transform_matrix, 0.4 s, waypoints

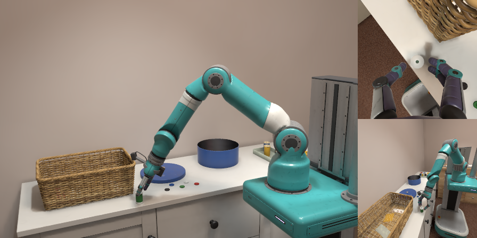R 480 -285 54, 38 -26 -89, -56 -83 0, 41, tips 0 -28 122, 10 27 123, -10 27 123. Camera 770 859 593, -35 -91 -23, -93 37 -3
matrix: 0.735 -0.561 0.381 0.480 -0.497 -0.827 -0.261 -0.285 0.462 0.003 -0.887 0.054; gripper: 0.041; thumb: 0.000 -0.028 0.122; index: 0.010 0.027 0.123; middle: -0.010 0.027 0.123

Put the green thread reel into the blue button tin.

matrix: 0.733 -0.562 0.385 0.487 -0.497 -0.827 -0.261 -0.287 0.465 0.000 -0.885 0.031; thumb: 0.000 -0.029 0.122; index: 0.010 0.028 0.123; middle: -0.010 0.028 0.123
